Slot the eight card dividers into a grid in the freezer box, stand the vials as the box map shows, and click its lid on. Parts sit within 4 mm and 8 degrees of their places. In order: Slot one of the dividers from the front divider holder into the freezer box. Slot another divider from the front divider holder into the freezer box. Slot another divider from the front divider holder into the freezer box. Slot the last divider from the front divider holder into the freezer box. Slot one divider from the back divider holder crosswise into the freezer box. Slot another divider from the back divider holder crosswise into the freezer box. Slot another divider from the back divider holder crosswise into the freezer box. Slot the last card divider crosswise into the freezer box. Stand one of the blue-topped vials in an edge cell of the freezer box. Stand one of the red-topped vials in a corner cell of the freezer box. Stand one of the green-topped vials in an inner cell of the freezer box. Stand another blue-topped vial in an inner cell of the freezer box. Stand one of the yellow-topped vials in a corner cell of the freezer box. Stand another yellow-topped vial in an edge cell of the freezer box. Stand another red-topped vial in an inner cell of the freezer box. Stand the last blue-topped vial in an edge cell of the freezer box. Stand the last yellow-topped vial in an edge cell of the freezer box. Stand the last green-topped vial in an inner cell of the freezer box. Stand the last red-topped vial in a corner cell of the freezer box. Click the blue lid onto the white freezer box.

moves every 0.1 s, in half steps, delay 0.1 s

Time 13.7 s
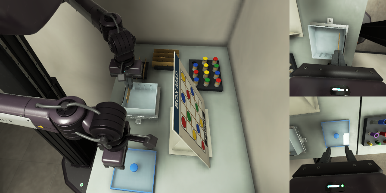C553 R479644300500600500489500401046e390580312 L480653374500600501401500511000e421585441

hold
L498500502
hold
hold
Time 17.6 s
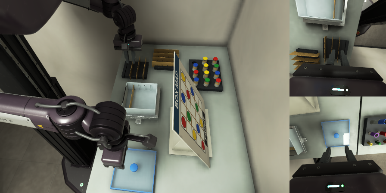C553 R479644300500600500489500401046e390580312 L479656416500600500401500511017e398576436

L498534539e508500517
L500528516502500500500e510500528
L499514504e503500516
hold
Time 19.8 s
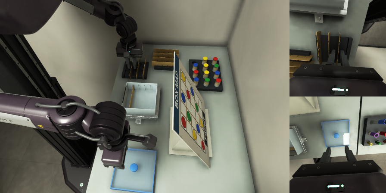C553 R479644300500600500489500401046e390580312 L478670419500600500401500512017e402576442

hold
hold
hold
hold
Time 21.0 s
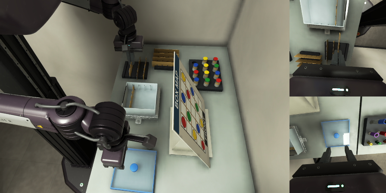C553 R478644300500600500489500401046e390580312 L480653406500600500401500511000e399577436

L516502394
L514502395
L513500403
L512498415
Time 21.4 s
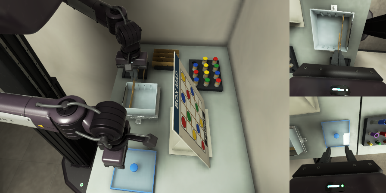C553 R479644300500600500489500401046e390580312 L484654383500600500401500511000e415583439

L508498441
L503500467
L499500486
hold
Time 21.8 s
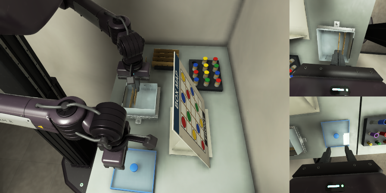C553 R479644300500600500489500401046e389580312 L486654371500600500401500511000e424587435

hold
hold
L500498500500498500500
hold
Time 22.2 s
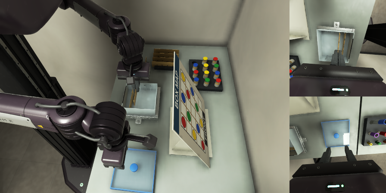C553 R479644300500600500489500401046e389580312 L486654371500600500401500511000e424587435

hold
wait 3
L497500503
hold
hold
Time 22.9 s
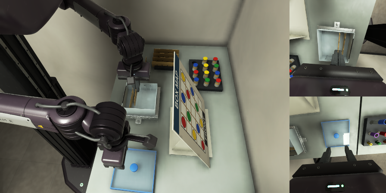C553 R479644300500600500489500401046e389580312 L486654371500600500401500510000e424587435

hold
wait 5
L498510500
L498520498
L498524498
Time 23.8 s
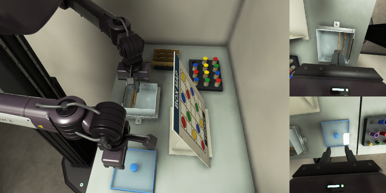C553 R479644300500600500489500401046e389580312 L486655372500600500401500510000e424587435

L498526500
L498528500
L498528500500502498500
L498528500
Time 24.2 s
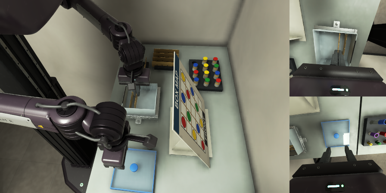C553 R479644300500600500489500401046e389580312 L486661371500600500401500511000e427587436

L498526500500500500500
L498524500
L498522500
hold
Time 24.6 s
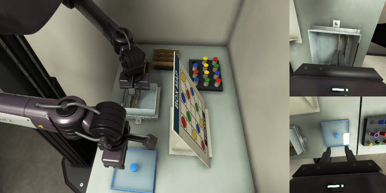C553 R479644300500600500489500401046e389580312 L486667371500600500401500511000e430588437

L498502502
hold
hold
L498502500500500500516
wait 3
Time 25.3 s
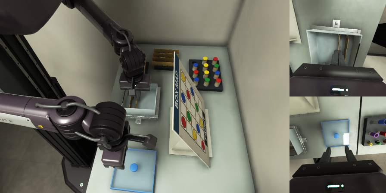C553 R479644300500600500489500401046e389580312 L486668371500600500401500511000e430588437

hold
hold
L498484500
L498462500
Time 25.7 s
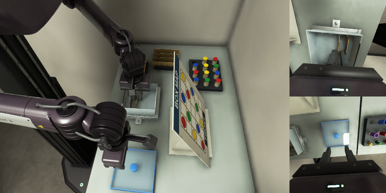C553 R479644300500600500489500401046e389580312 L486668371500600500401500511017e430588437

L498446509
L497442523
L499454551
L500478584
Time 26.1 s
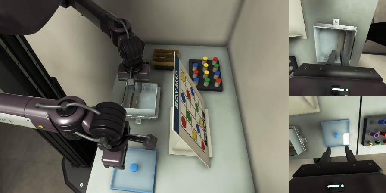C553 R479644300500600500489500401046e389580312 L486657375500600500401500511017e425587437

L498494605
L500500611
L502500610
L502500610500502500500
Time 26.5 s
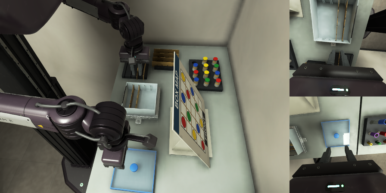C553 R479644301500600500489500401046e390580312 L486655398500600500401500511017e411582438

L498506605
L499516597e481496471
L500528576e497498495
L499536541e505500521
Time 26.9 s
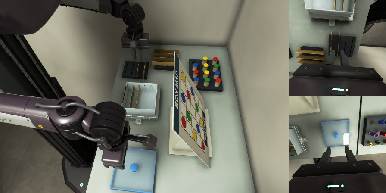C553 R479644300500600500489500401046e390580312 L486658420500600499401500512017e403580429

L499528515
L499514504
L500502500
hold
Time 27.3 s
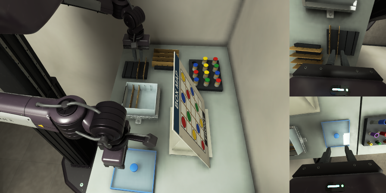C553 R479644301500600500489500401046e390580312 L486663423500600500401500512017e404580433

hold
hold
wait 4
L499498496
hold
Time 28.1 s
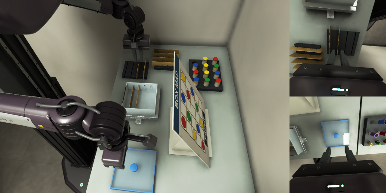C553 R479644300500600500489500401046e390580312 L486663423500600500401500512017e404580433

hold
hold
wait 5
L497504484
L494510473500498500500
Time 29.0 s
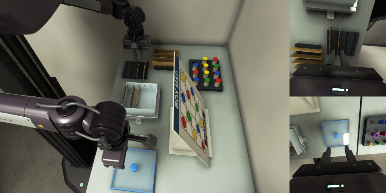C553 R479644300500600500489500401046e390580312 L486663422500600500401500512017e404580433

L495518479
L496526491
L499528496
L500524498
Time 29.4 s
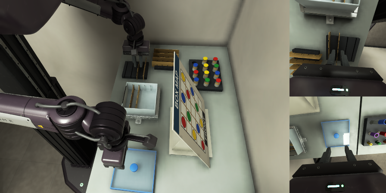C553 R479644300500600500489500401046e390580312 L486668418500600500401500511017e406580437

L498514500
hold
hold
L498498498500500500484
hold
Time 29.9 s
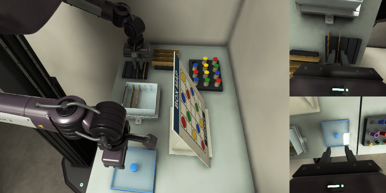C553 R479644300500600500489500401046e390580312 L486671418500600500401500511017e408580439

hold
hold
hold
hold
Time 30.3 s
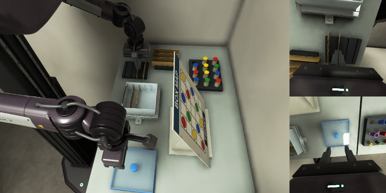C553 R479644300500600500489500401046e390580312 L486670418500600500401500511000e408580439

L498478500
L498456500
L499434496
L499424486
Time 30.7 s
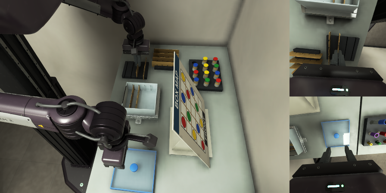C553 R479644301500600500489500401046e390580312 L486664418500600500401500511000e406580437

L504442454
L511468418
L515488399
L513498393
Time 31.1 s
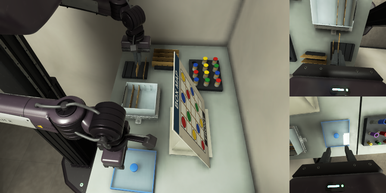C553 R478644300500600500489500401046e390580312 L488653405500600500401500511000e405581431

L511502393
L512502395
L510500404
L508498416500498498500
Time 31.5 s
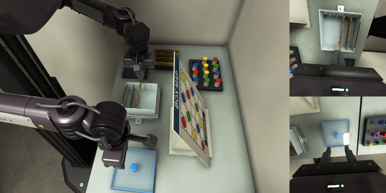C553 R479644300500600500489500401046e390580312 L491654382500600500401500511000e418586434

L506500441
L503500467
L499498486
hold
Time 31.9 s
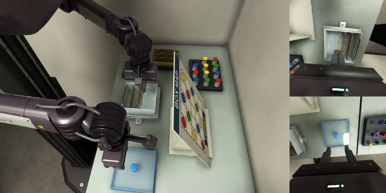C553 R479644300500600500489500401046e389580312 L492654371501600501401500510000e427588431

hold
hold
L500500500
hold
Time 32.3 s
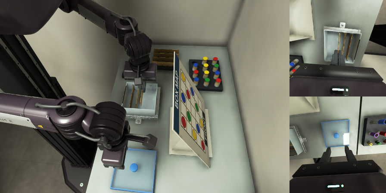C553 R479644300500600500489500401046e389580312 L492654371501600500401501510000e427588431

hold
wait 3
L498498502
hold
hold
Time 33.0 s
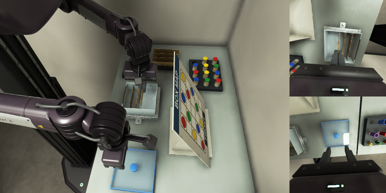C553 R479644300500600500489500401046e389580312 L492654371501600500401501510000e427588431

L496500501
hold
hold
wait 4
L500508500500502500500
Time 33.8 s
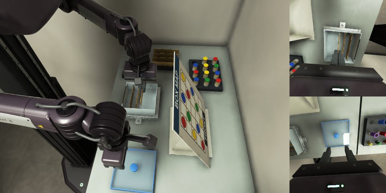C553 R479644300500600500489500401046e389580312 L492654371501600500401501510000e427588431

L500520500
L498524500
L498526500
L498526500
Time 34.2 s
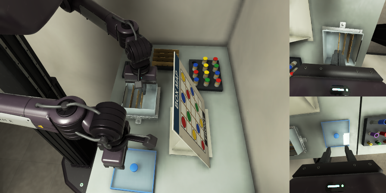C553 R479644300500600500489500401046e389580312 L492658371500600500401500511000e429589432

L498528500
L498526502
L500526500
L498524500
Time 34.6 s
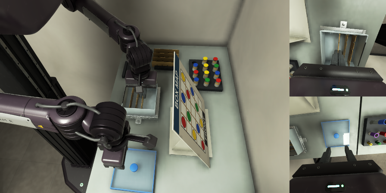C553 R479644300500600500489500401046e389580312 L492665371500600500401500511000e431589433

L498520500
L498512500
hold
hold
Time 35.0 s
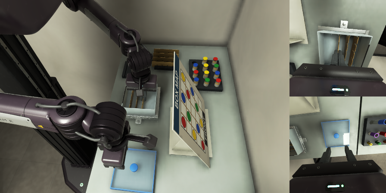C553 R479644300500600500489500401046e389580312 L492668371500600500401500511000e433589433

L498500500500500502516
hold
hold
hold
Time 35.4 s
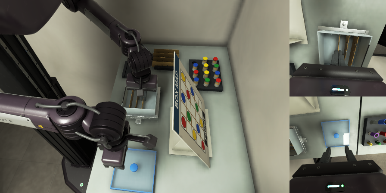C553 R479644300500600500489500401046e389580312 L492668371500600500401500511000e433589433

hold
hold
hold
hold
L498486500
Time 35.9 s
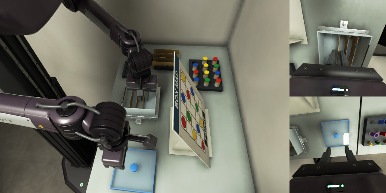C553 R479644300500600500489500401046e389580312 L492668371500600500401499511017e433589433

L498464500
L500446508
L499440525
L501454551
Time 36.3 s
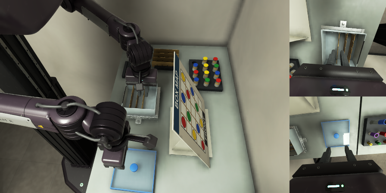C553 R479644300500600500489500401046e389580312 L492660372500600500401500511017e430589432

L502478584
L502494604
L504500610
L504500610
